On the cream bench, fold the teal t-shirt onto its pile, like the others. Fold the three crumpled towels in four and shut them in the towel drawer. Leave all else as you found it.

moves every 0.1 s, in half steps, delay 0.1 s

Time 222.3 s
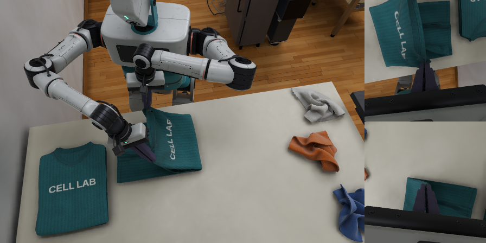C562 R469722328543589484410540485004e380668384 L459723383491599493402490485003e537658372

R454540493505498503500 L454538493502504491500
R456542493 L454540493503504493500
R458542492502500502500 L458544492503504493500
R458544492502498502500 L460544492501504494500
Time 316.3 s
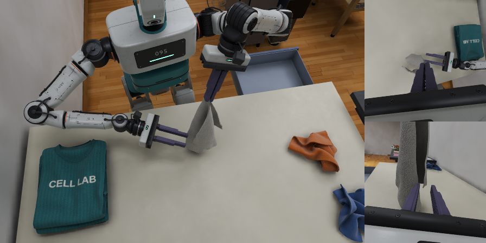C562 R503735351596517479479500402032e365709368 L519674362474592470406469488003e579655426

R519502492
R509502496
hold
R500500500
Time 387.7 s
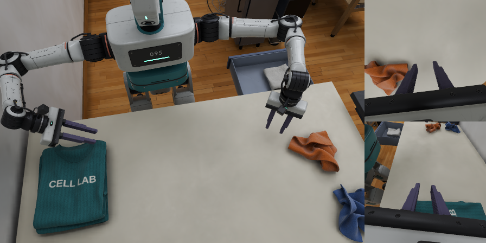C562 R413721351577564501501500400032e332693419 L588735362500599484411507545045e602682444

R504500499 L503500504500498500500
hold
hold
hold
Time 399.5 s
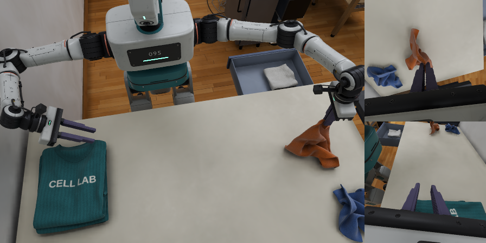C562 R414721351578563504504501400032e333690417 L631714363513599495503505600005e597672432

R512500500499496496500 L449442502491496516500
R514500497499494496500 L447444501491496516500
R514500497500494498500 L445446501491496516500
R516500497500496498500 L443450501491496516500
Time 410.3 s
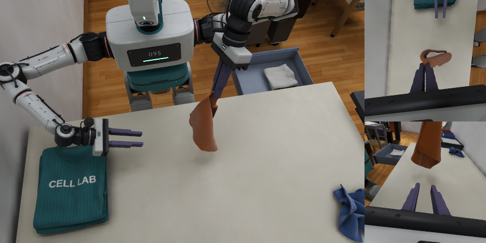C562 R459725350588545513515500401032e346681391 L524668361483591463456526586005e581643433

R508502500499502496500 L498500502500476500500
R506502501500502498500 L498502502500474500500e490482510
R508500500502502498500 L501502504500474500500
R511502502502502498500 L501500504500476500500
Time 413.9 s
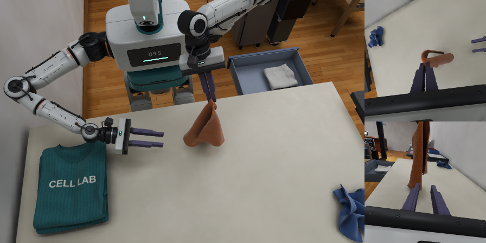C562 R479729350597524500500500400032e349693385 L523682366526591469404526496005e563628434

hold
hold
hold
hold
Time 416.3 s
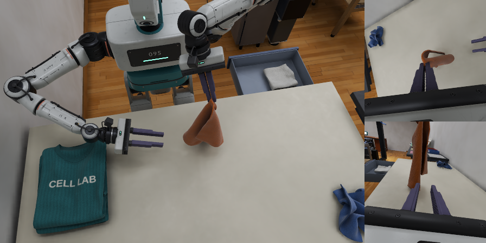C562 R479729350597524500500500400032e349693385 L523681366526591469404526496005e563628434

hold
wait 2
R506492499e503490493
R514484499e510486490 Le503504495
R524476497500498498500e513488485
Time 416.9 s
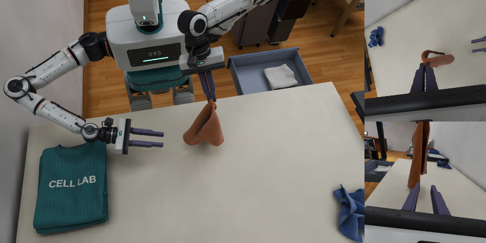C562 R480727350597524500500500400032e350691384 L523681366526591469404526496005e564628434

R530472498501496496500
R534468497501494496500
R536470499500494498500
R536474499500496498500
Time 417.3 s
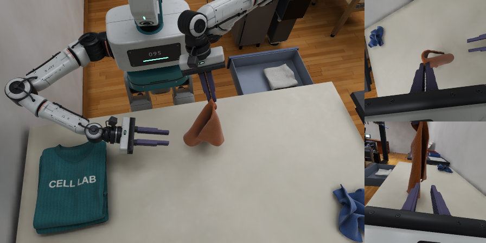C562 R488720350598522504504500400032e356689379 L523681366526591469404526496005e564629434

R536478499499498496500
R539480500499498496500 L500500500
R541480502501496496500
R544482503
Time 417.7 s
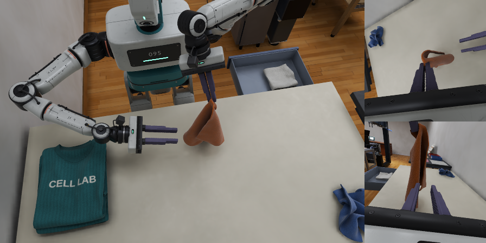C562 R495716350598520506506500400032e362688373 L523681366526591469404526496005e564629434

R542486504500498498500
R533488501499498496500
R523492502
R510496500
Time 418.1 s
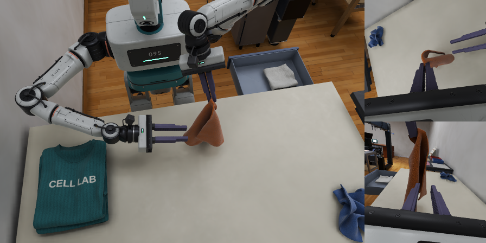C562 R504713350598517508508500400032e368689370 L523682366526591469404526496005e564629434

hold
R500500500
hold
hold
R506500501
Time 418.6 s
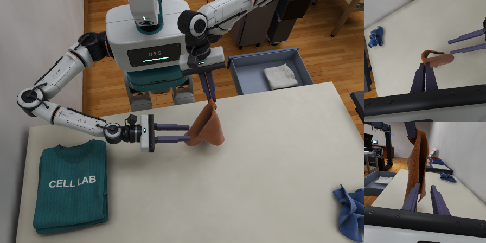C562 R504713350598517508508500400032e368689370 L523682366526591469404526496005e564629434

R513500502
R516500501
R520500500
R525500501
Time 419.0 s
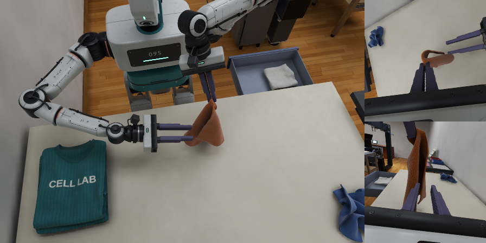C562 R508713351598517508508500400032e371689368 L523681366526591469404526496005e564629434

R527500501
R525498501
R525500501
R527502503
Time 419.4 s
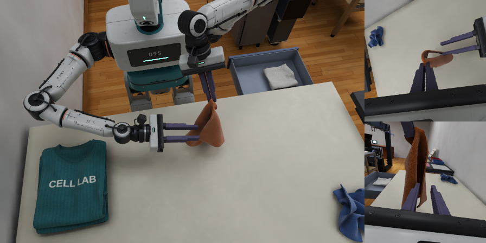C562 R514713351598517508508500400032e376689365 L523681366526591469404526496005e564629434

R529504502
R529508502
R525512503
R515514501
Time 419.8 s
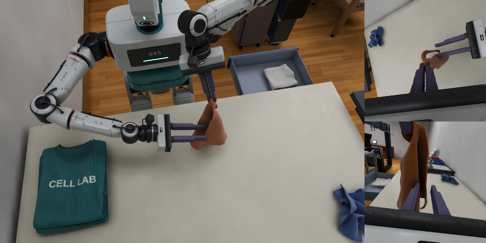C562 R520715351598517508508500400032e381690363 L523682366526591469404526496005e564629434

R506516501
R502520500
R500522500e502510500 Le500500500
R498522500
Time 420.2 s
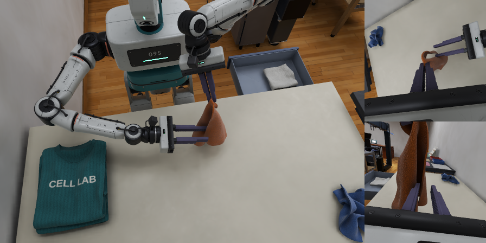C562 R521719351598517508508500400032e382693363 L523682366526591469404526496005e564629434

R500516500
R500508500
hold
R500500500500500500497
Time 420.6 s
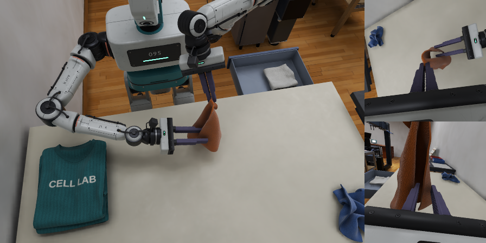C562 R521721351598517508508500400032e383695363 L523681366526591469404526496005e564629434

hold
hold
hold
hold
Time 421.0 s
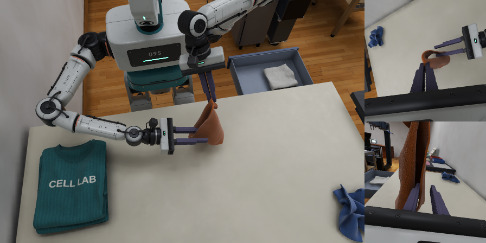C562 R521721351598517508508500400029e383695363 L523682366526591469404526496005e564629434

hold
hold
hold
hold
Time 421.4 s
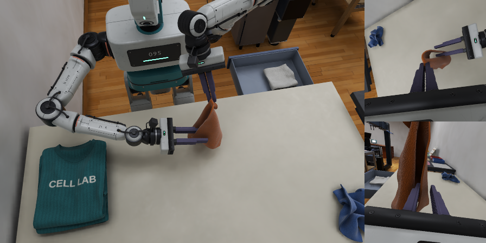C562 R521721351598517508508500400029e383695363 L523681366526591469404526496005e564629434

hold
hold
hold
hold
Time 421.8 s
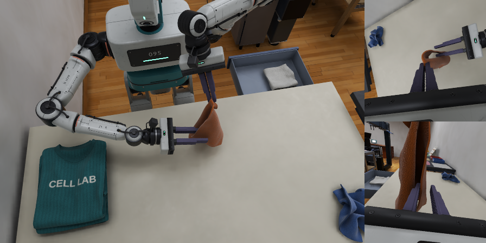C562 R521721351598517508508500400029e383695363 L523681366526591469404526496005e564629434

hold
hold
hold
hold
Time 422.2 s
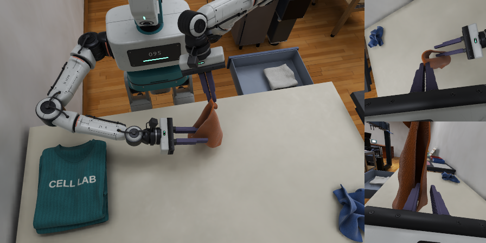C562 R521721351598517508508500400029e383695363 L523681366526591469404526496005e564629434

hold
hold
hold
hold
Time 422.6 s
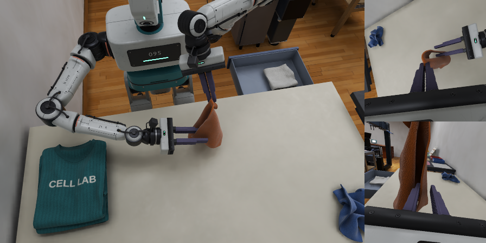C562 R521721351598517508508500400029e383695363 L523681366526591469404526496005e564629434

hold
hold
hold
hold
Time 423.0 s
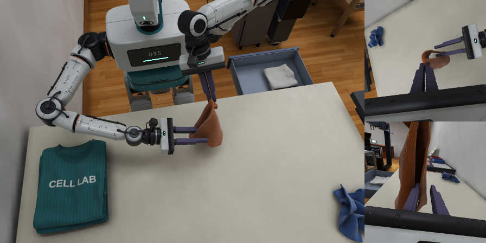C562 R521721351598517508508500400029e383695363 L523681366526591469404526496005e564629434

hold
hold
hold
hold
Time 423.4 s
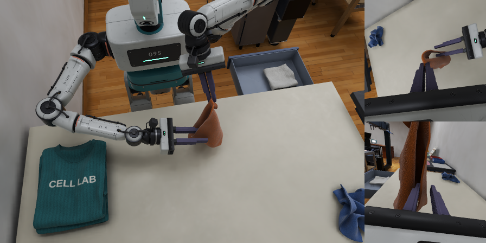C562 R521721351598517508508500400029e383695363 L523681366526591469404526496005e564629434

hold
hold
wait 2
R496504501
R494508501
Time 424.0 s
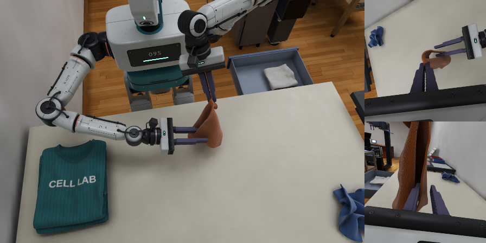C562 R521721351598517508508500400029e382695363 L523681366526591469404526496005e564629434

R492514500
R489516498
R487518498
R488518500
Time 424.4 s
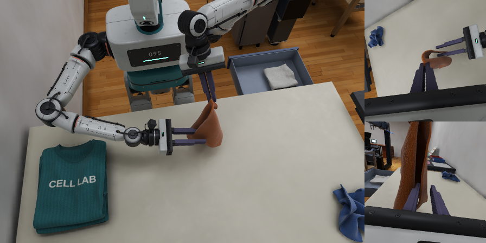C562 R518724351598517508508500400029e380698364 L523681366526591469404526496005e564629434

R488518500
R487518498
R489514498
R494510499
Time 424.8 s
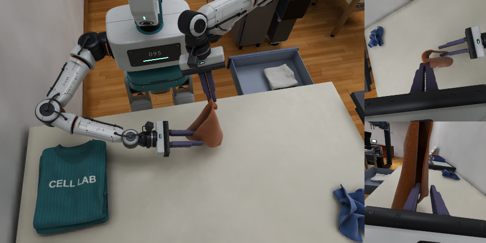C562 R516728351598517508508500400029e378701365 L523681366526591469404526496005e564629434

R496506501
hold
hold
hold
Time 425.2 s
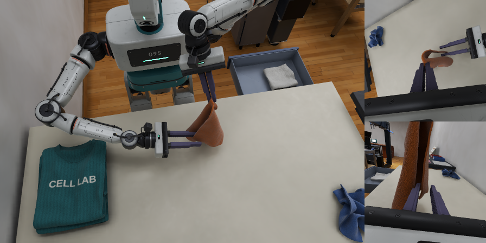C562 R515729351598517508508500400029e378701365 L523681366526591469404526496005e564629434

hold
hold
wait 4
R500500502500500500471
R501500504
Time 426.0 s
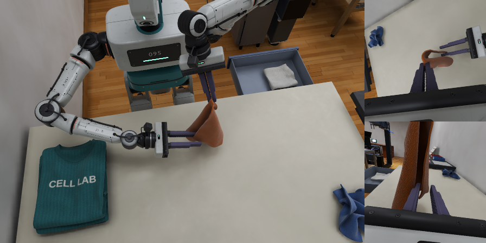C562 R515729351598517508508500400029e378701365 L523681366526591469404526496005e564629434

R501500506
R501500506
R501500504
R501500504
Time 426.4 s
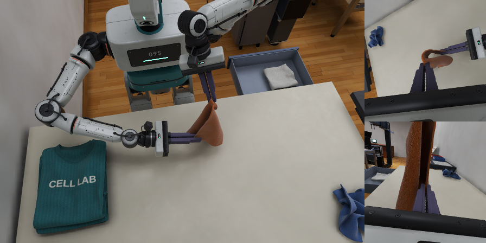C562 R515729353598517508508500400003e378701365 L523681366526591469404526496005e564629434

hold
hold
hold
hold
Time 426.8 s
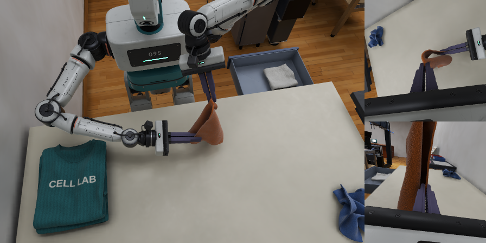C562 R515729353598517508508500400003e378701365 L523681366526591469404526496005e564629434

hold
hold
hold
R498500500
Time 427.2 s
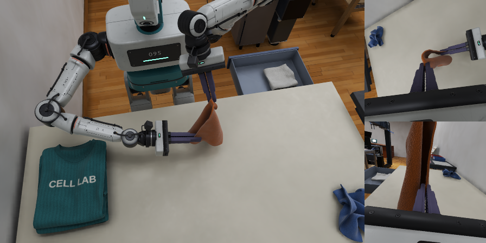C562 R515729353598517508508500400003e378701365 L523681366526591469404526496005e564629434

R492496502499500504500 L502500500502504500500
R486490501500498508500 L504500501502510500500
R478484500499498515500 L506500501504516499500
R472480502498498519500 L508500500506522499500
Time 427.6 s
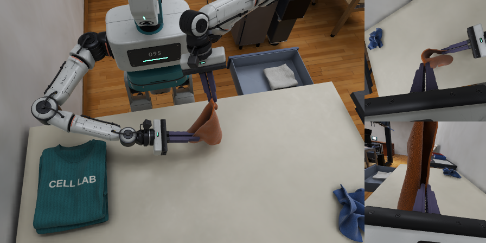C562 R512727353597523509509500400003e376693365 L524682366524592469404527504005e566630434

R470478502498498521500 L509500502506524501500
R467476500498496521500 L511502502506524501500
R466474503498496521500 L511502502506526499500
R468474502497498523500 L509502502506526499500
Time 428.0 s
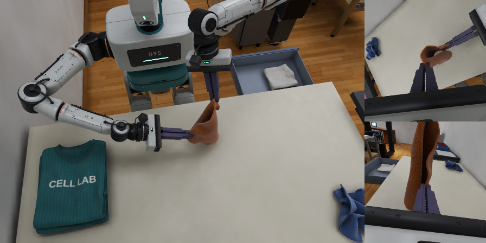C562 R505722353592538510511500401003e375673369 L526682366518593469406526523004e571633434

R470474502497498523500 L509500502508526498500
R470476504498496523500 L511500502508526498500
R472476504498496523500 L510502500506526499500
R474474503496498521500e518426537 L508502500506526501500e515512503
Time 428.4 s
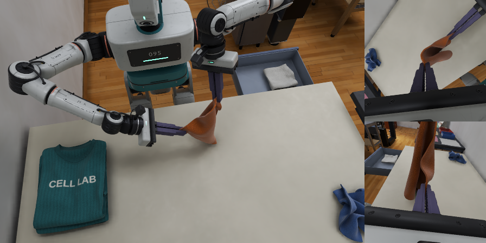C562 R498716354584553511513500401003e376655375 L528682366513595471413525543004e575637433

R474472503496498521500 L509500502506526501500
R476472503497498523500 L509500502506526499500
R476474503495500524500e520448537 L506502501504526499500
R478474504492500522500e513458534 L508502500504526501500
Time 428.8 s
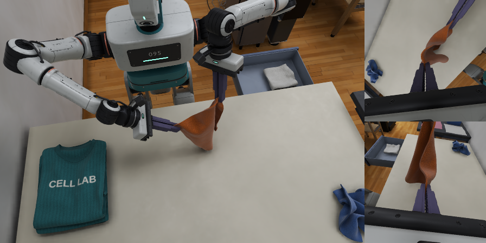C562 R493710355574567509513499401003e380642384 L530682367508596473424523561004e578640434

R478472504490500522500e512464530 L509502502504526501500
R478472502490500522500e511468526 L507504503502526502500
R478474502492500522500e513474524 L506504501502528502500
R478472504493500524500e515478522 L506504501504528501500
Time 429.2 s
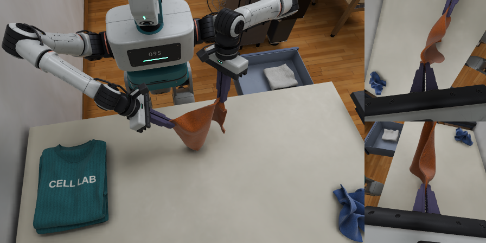C562 R488704355562579504513495401003e383635390 L532683367501597474438521576004e582643434

R478472504493500524500e514480520 L508504500504526501500
R480472504492500522500e515482515 L508504500502526502500
R480470504492500522500e517484513 L507504503504526501500
R482470504492500522500e518486511 L507506503504526501500
